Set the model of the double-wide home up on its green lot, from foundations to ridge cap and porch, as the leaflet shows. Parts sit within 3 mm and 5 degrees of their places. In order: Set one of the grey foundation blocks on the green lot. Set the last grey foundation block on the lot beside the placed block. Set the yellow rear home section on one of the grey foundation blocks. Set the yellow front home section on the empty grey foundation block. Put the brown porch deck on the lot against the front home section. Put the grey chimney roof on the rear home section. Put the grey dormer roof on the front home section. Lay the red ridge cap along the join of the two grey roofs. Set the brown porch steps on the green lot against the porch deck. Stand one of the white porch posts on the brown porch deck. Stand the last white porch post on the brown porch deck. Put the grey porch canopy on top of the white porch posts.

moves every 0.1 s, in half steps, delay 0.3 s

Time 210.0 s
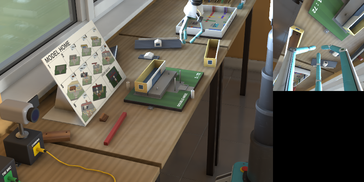C529 R554705741489596525405483525025t500481699i517509699m484510699e620614786

R585540571506500477500
R561556549505500483500
R537564531
R518558513
R508546503
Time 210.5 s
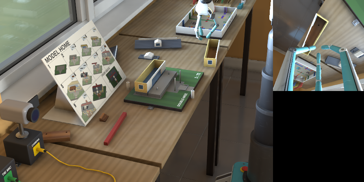C529 R574711758505595530403498524025t500481699i517509699m484510699e634609788

R504528499
hold
hold
R501498496
hold
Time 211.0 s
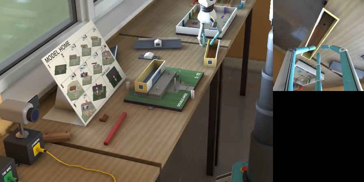C529 R576720760507595530403500524025t500481699i517509699m484510699e633612788

hold
R501500496
R501504496
R501508496
R501510496
R501512496
R501512496
R500512498
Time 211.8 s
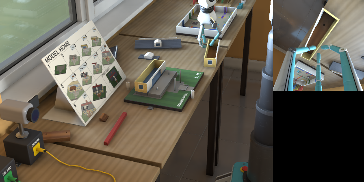C529 R576721760507595530403500524025t500481699i517509699m484510699e633613788

R500512498
R500512498
R501512496
R503512496
R503512496
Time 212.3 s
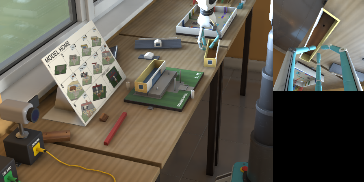C529 R576724759507595530403500524025t500481699i517509699m484510699e632614787

R502512498
R500510498
R500508498
hold
hold
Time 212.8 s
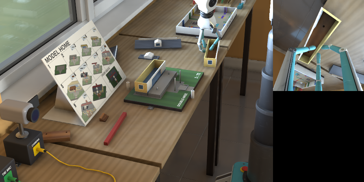C529 R576727759507595530403500524025t500481699i517509699m484510699e631616787

hold
hold
Rt500505500i496498500m504498500
hold
Rt500505500i496498500m504498500
Rt500505500i496498500m504497500
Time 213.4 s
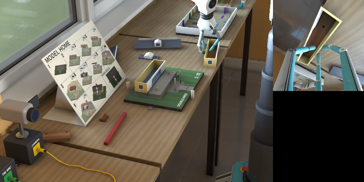C529 R576728759507595530403500524024t500482700i516509699m484509699e631616787

Rt500505500i496498500m504497500
Rt500505500i496498500m504497500
Rt500505500i496497500m504498500
Rt500501500i496497500m504497500
Ri500499500m505497500
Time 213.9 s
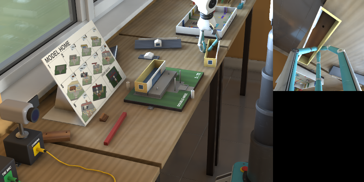C529 R576728759507595530403500524009t500490700i510506700m490506700e631616787

Rt500499499m505496499
Rt500503499i497498499m502498499
Rt500513495i484491493m513492493
Rt500523490i473484486m525485486
Rt500529486i468480481m532480480
Rt500528487i470481482m531480481
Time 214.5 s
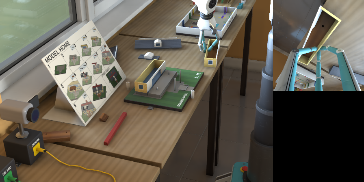C529 R576728759507595530403500524004t500490700i507504700m494504700e631616787

Rt500526489i470480483
Ri469480482
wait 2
R501468496
R501438496
R501400496
R499380494500504500500
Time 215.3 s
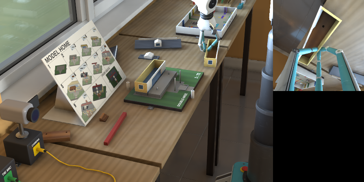C529 R576728759507595530403500524000t500493698i504504698m497504698e631616787

R492366485497516504500
R483366471496532510500
R471384453493554517500
R463410441492570523500
R458442434490580525500
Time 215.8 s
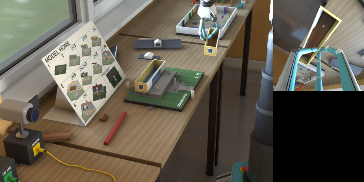C529 R575708758507595529404498528000t500493698i504504698m497504698e636607789

R457466430490586525500
R455482430488588522500e460514495
R455492430488588520500
R455496430487588518500
R455498428485588518500
